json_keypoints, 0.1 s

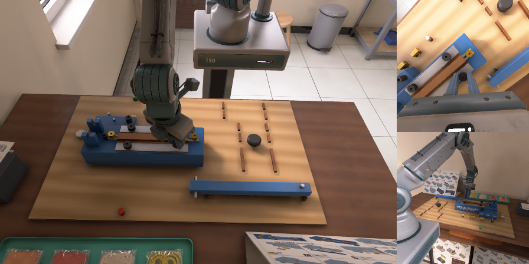R 572 -171 109, -15 11 -98, 60 80 0, 20. Base. Camera 978 -125 646, -63 2 -77, 0 100 3
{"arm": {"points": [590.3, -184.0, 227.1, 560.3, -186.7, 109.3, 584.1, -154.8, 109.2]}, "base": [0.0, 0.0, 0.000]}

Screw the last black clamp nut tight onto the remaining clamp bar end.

{"arm": {"points": [589.2, -184.0, 223.9, 562.1, -182.9, 106.0, 580.2, -158.8, 105.9]}}
